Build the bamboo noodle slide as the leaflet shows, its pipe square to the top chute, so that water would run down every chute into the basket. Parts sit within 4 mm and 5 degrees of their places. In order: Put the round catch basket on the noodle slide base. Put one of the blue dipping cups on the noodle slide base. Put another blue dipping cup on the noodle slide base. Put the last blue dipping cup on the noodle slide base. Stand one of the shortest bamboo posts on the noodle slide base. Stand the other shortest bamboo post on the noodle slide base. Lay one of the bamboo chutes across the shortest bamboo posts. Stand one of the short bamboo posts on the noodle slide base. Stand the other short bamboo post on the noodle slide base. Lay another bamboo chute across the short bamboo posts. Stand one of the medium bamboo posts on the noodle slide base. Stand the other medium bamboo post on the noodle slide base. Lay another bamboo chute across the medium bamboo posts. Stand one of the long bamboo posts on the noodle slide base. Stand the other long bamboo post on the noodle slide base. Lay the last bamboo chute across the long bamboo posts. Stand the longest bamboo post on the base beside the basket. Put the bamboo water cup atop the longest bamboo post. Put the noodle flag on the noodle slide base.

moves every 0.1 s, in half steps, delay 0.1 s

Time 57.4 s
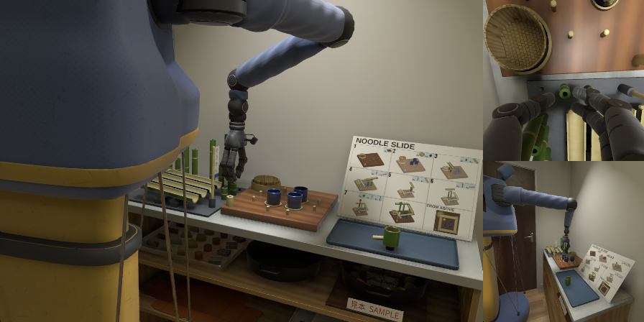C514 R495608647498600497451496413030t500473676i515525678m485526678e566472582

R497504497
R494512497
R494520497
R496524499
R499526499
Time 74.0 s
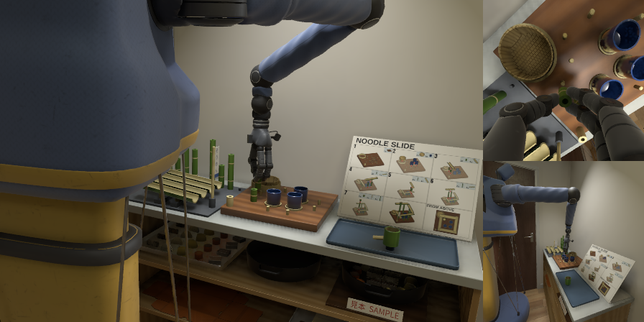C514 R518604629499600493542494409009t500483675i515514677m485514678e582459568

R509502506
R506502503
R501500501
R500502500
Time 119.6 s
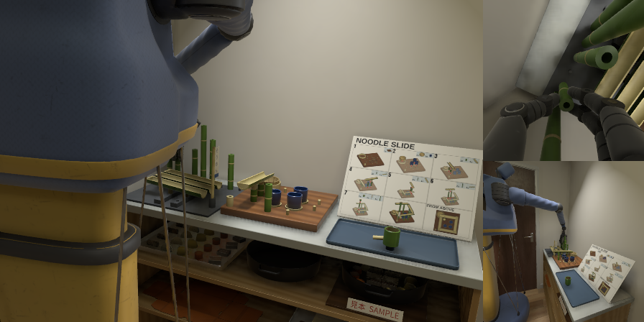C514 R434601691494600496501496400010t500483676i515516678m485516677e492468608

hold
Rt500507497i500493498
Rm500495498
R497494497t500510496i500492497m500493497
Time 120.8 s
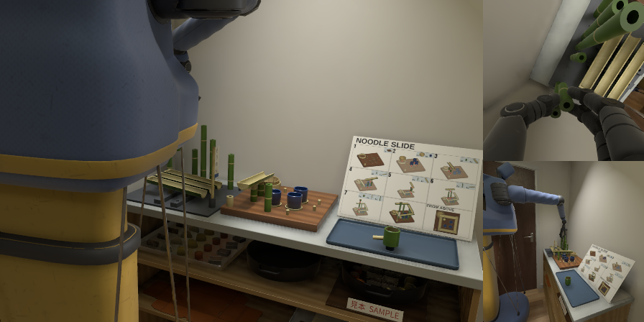C514 R434570690494600496503496400009t500484675i515515678m485515677e499446607

R535418462497480500500
R555446442497470500500
R568476429499464501500
R569498425500462500500
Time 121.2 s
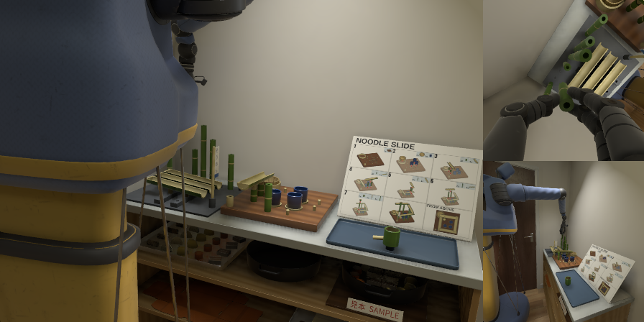C514 R445558679495600495522497402009t500484675i515515678m485515677e515433602

R572508425499462499500
R569510425497462497500e565476474
R568512426497462500500e565476471
R568510423497460500500
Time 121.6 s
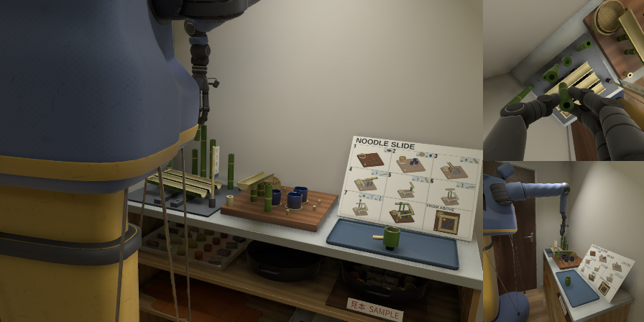C514 R460560663497600494549496413009t500484675i515515678m485515677e531426595

R569510425499462499500
R570508426499462499500
R568510426499462499500
R568510426499462499500
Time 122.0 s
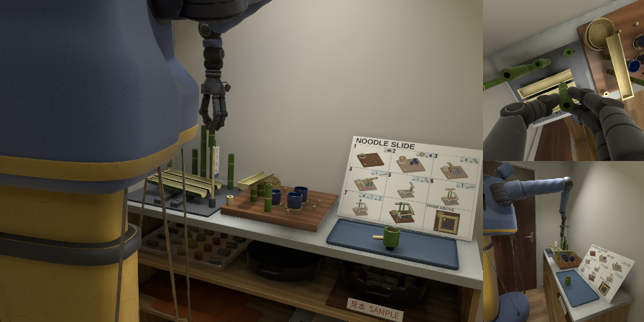C514 R476563648500600494571496430009t500484675i515515678m485515677e546421587

R566510425499462499500e569500462
R568510426499464499500e573516460
R569510428499462499500
R569510425499462499500
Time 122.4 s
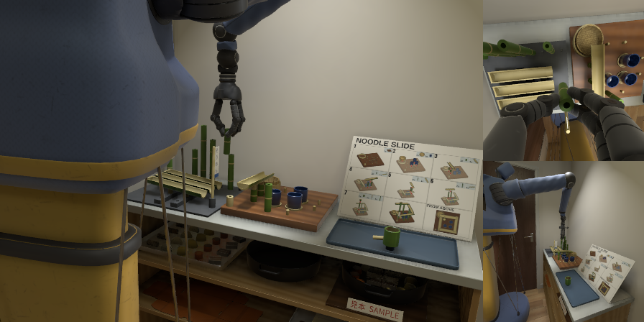C514 R491565632502600494588496453009t500484675i515515678m485515677e561421578

R566506425499462499500e580524447
R568508426499462499500e585532443
R570512426500462500500e586538436
R568510426500464500500e580536433
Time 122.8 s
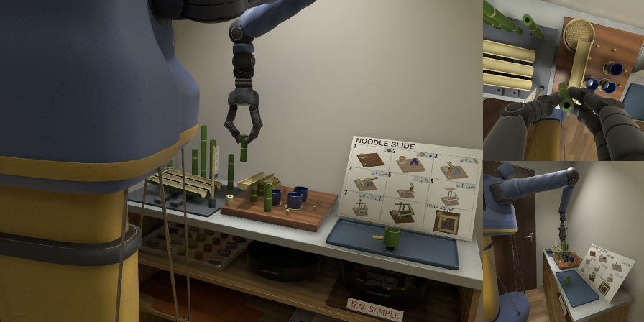C514 R507568616503600495598496480009t500484675i515515678m485515677e579426565

R569510425499462499500i500482492e573526432
R569508425499462499500e575534425
R565508426499462499500e575540419
R568510426500464497500
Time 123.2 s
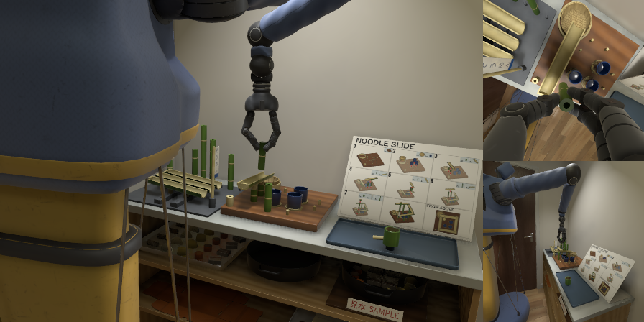C514 R522570600505600496600496508009t500484675i515515677m485515677e595433548

R569512428501462499500
R568514426500462500500
R561526430499466499500e558544411
R556544438499470499500e553564415
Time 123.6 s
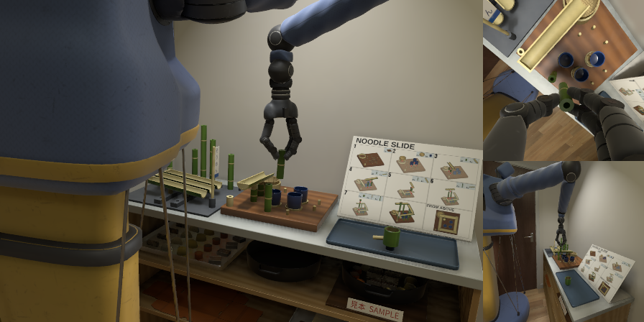C514 R537574585506600499594495535009t500484675i515515677m485515677e608438529

R537564460500480497500
R515574482500490497500
R501566496e507556501
R497546500500500500500e511558489
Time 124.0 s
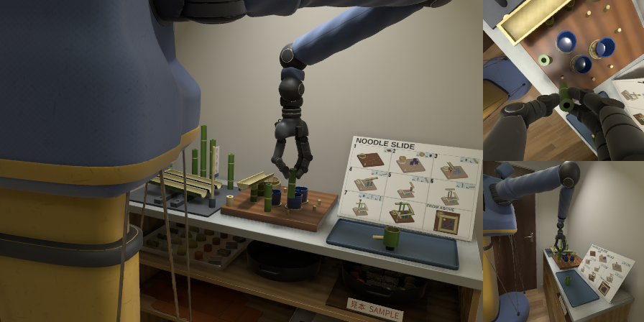C514 R542589580507600499590495544009t500484675i515515677m485515677e611451525

R497526497
R499514496
R497506497
R496502499
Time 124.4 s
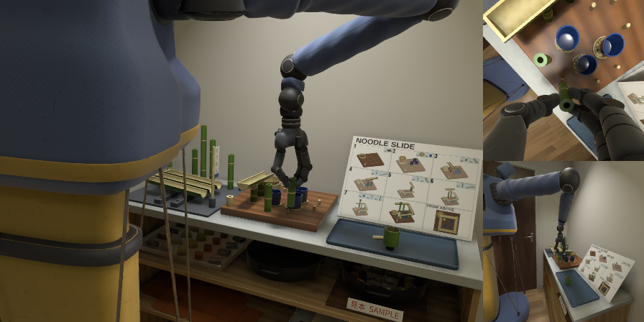C514 R542594580506600499590495544009t500484675i515515677m485515677e612456524

hold
R497498500
hold
hold
R494500503
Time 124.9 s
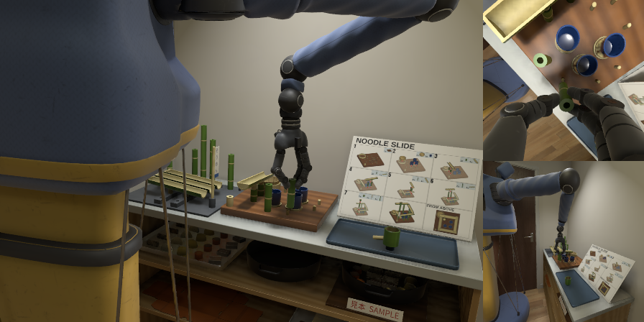C514 R542594580506600499590495544009t500484675i515515677m485515677e612456524

R490504510501500499500
R490506513
R492504511
R493502507
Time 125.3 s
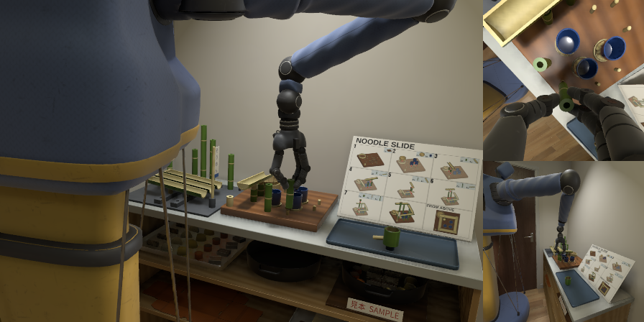C514 R541596582507600499590494544009t500484675i515515677m485515677e611457528

hold
R496502499
R497504497
R499506499
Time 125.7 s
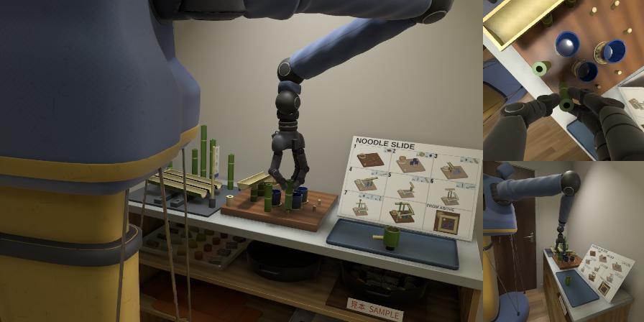C514 R540597583507600499590494544009t500484675i515515677m485515677e610457528

R497506500
R496510499
R497514497
R499518499
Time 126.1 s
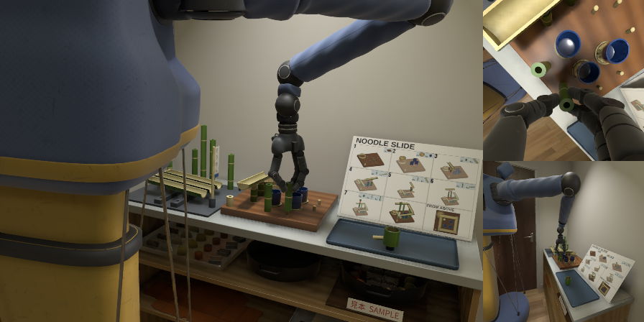C514 R540599583507600499590494544009t500484675i515515677m485515677e610459529

R499516499
R499508499
hold
hold
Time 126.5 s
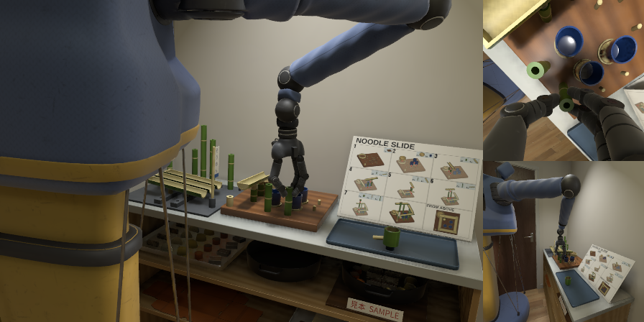C514 R540602583507600499590494544009t500484675i515515677m485515677e610461530

Rt500515493i500486494m500489495
Rt500505498i500495498m500496499
Rt500499500i500501500m500501500
Rt500498500i500502500m500502500
Rt500497500i500503500m500503500
Rt500496500i500504500m500504500
Rt500493500i500507500m500507500
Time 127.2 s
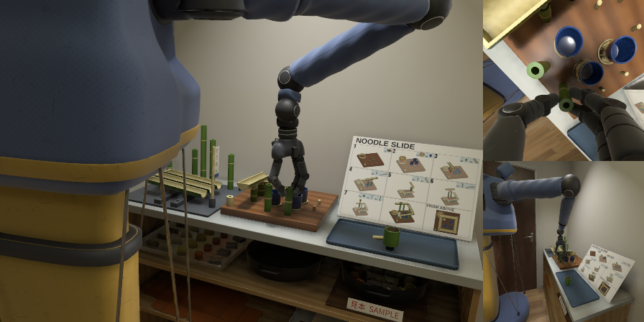C514 R540602583507600499590494544017t500480676i515519678m485519677e610461529

hold
Rt500497501
Rt500499501
R496494499
R496480499
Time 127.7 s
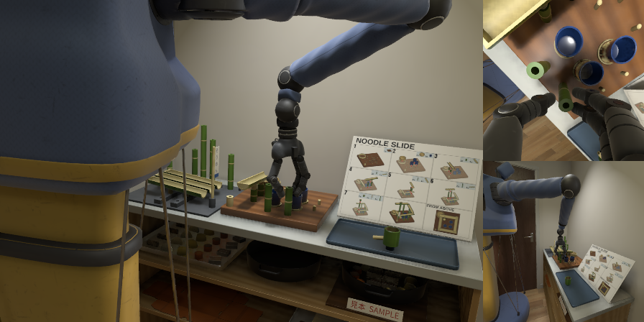C514 R540602583507600499590494544028t500474677i515525678m485525678e610461530

R496462499
R484438496501498499500e504466490
R467426490501496499500t500504500i500497501m500497501e496458504
R432442486501490499500t500505500i500496501m500496501
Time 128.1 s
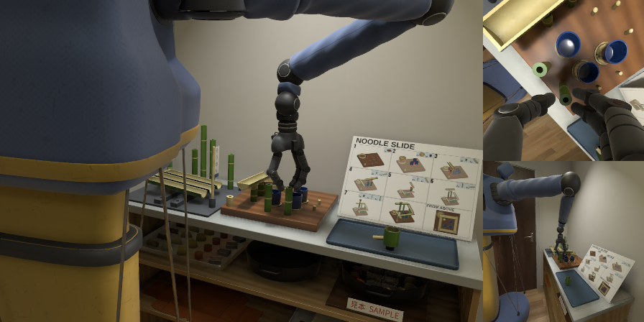C514 R538593583507600501589493545028t500474677i515525678m485525678e610454529

R404474481503486497500i500495500m500496500
R388498476503486497500t500503499i500497499
R388506476504486499500t500508497i500494498m500494498e444510591
R390510475504484499500t500502499i500498499m500498499
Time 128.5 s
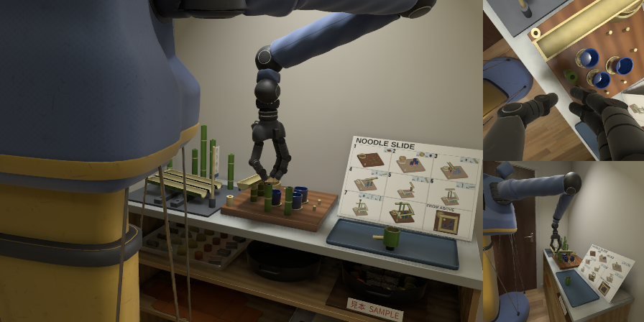C514 R519588579508600504585491552018t500480676i515520678m485521678e600454547

R390508475504484499500t500505499i500496499m500496499
R387508481504484499500t500496502i500501501m500501501
R388510488504484499500e406522601
R387512500504482499500i500502501e397520598
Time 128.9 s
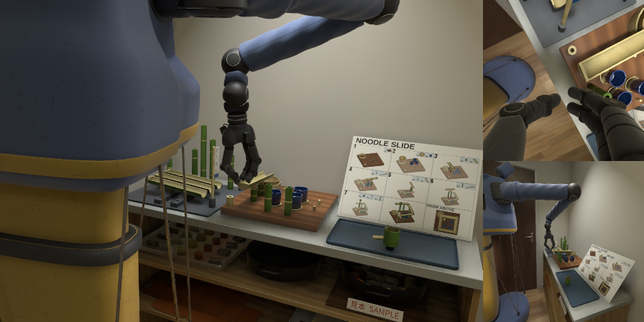C514 R495591575509599508578488562013t500482676i515517677m485518677e580458570

R390510512504482499500e397522590
R395510526507482499500e401520577
R397512536507482499500e404522565
R405510550506482500500e417516550
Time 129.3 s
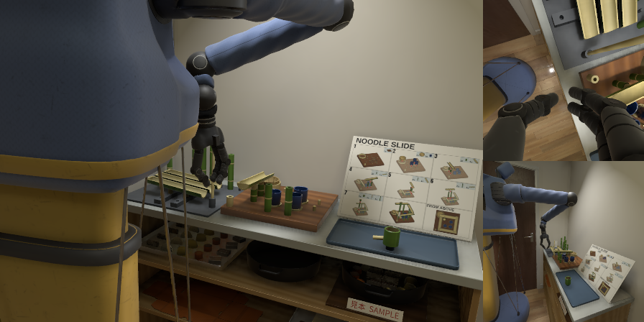C514 R473594579509599514568484571016t500480677i515519678m485519678e556462589

R410510563506482500500
R420512572506482500500
R428506581507484501500
R435510585507484501500
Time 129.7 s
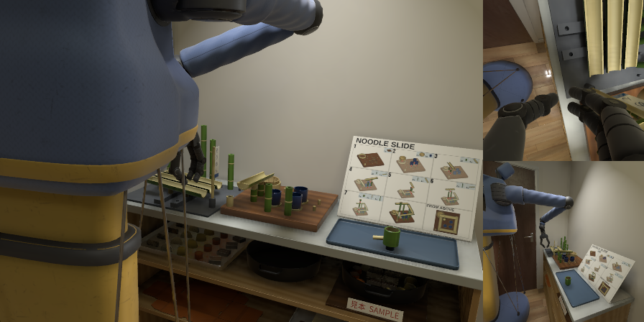C514 R454596593508598518559481579016t500480677i515519678m485519678e540464597

R437508589507484501500
R438508591506484500500
R438508591506484500500e456502516
R442508587508486500500e458504514
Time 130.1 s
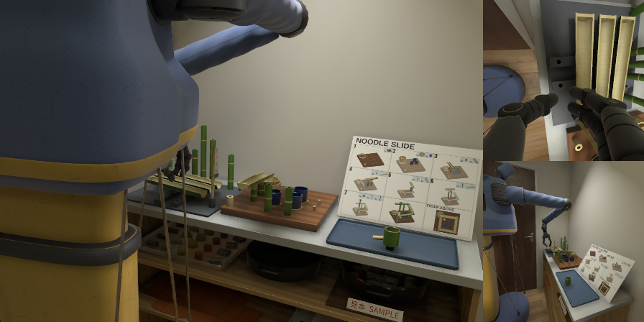C514 R441599613506597522549478584016t500480677i515519678m485519678e530466601

R448510578507486501500
R465520552504490501500
R486524526
R494522506
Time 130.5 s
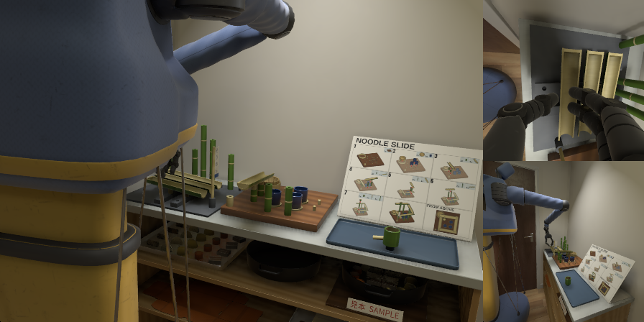C514 R431602627504597525542475587016t500480677i515519678m485519678e524469603

R499514501
R499508499
R499506496
hold
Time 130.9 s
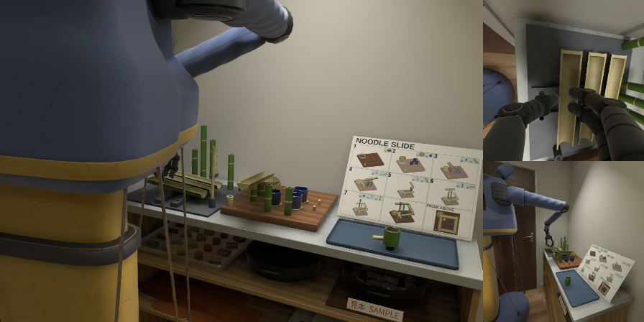C514 R431606628504597526542475587016t500480677i515519678m485519678e523471603

hold
hold
R500508500501498499500
R501518499
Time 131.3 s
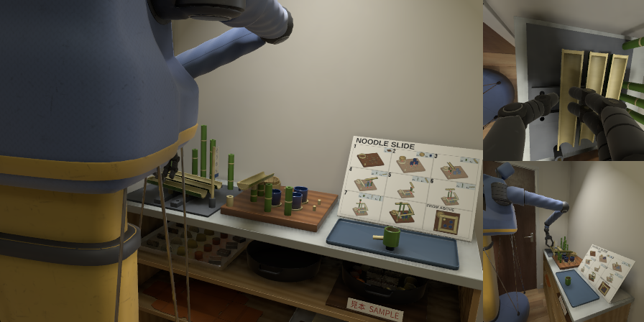C514 R431606628503596526542475587016t500480677i515519678m485519678e523471603

R500526497
R499528499
R499524499
R499516499
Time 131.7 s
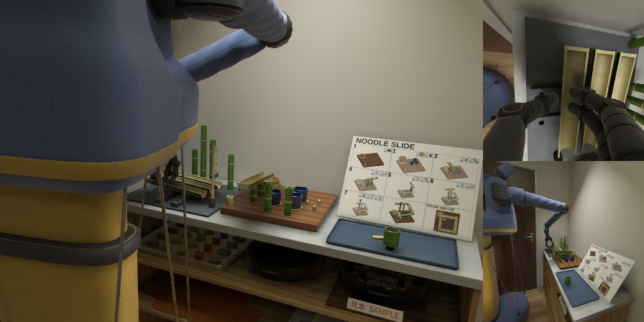C514 R432612628504596526541474587016t500480677i515519678m485519678e523475603

R499508499
hold
hold
Rt500504500i500496500m500496500
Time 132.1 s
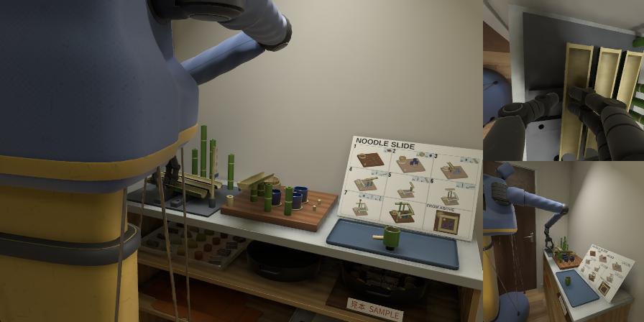C514 R432614628504596527541474587016t500480677i515519678m485519678e523476602

Rt500505500i500495500m500495500
Rt500505500
Rt500505500i500495500m500495500
Rt500505500i500495500m500495500
